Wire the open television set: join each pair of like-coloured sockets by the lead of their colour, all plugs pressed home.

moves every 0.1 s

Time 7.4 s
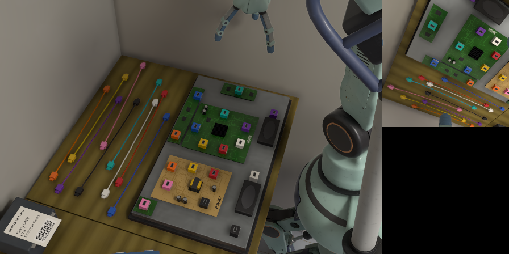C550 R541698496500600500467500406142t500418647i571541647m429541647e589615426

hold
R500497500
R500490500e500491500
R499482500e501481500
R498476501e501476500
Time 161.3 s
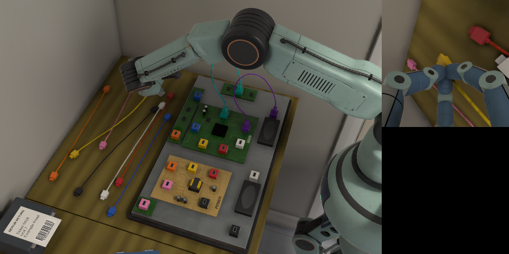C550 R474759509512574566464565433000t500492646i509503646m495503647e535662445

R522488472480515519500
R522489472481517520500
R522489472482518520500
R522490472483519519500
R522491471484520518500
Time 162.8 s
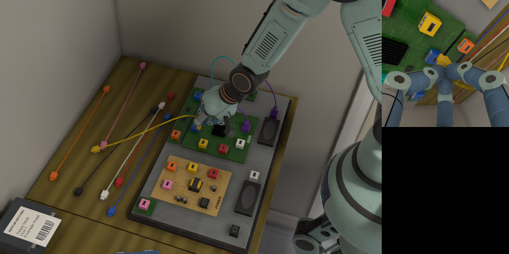C550 R511745457457588521415453524000t500492646i509503646m495503647e572611432

R514511479497514504500
R507510489498507501500
hold
hold
hold
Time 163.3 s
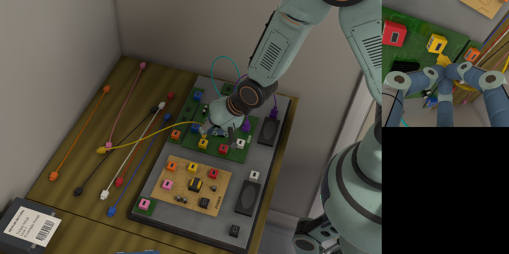C550 R514748453457587523419452533000t500492646i509503646m495503647e570611430

hold
R499504498500500501500
R498508496500500503500
R498509496
R499506498
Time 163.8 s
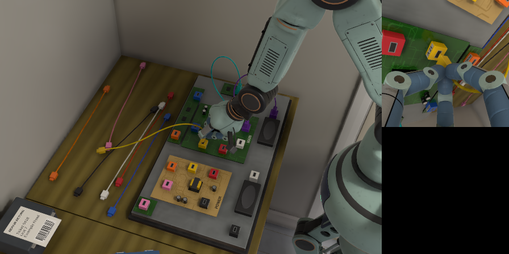C550 R513751452455586523420450533000t500492646i509503646m495503647e568613430

R500504500
R501504500
R500504500
R500504500
R501505499
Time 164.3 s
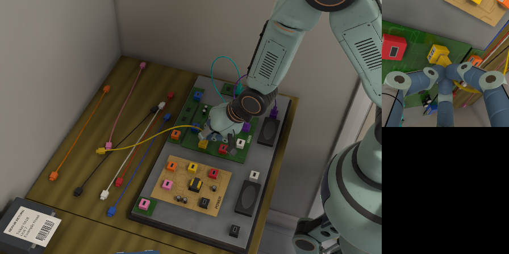C550 R514752452455586523420450533000t500492646i508504646m495503647e566614431

R501507499
R501508499
R501509499
R501510499
R502510499
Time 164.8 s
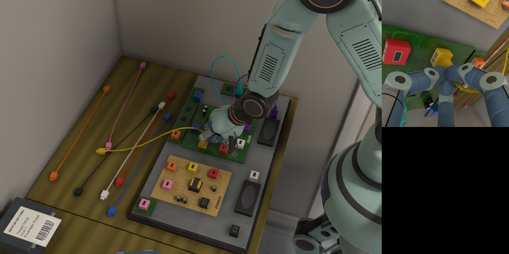C550 R514754451454586523420449532000t500493645i507505645m494505647e564616431

hold
hold
Rm509492495
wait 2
R499506500
R498503500
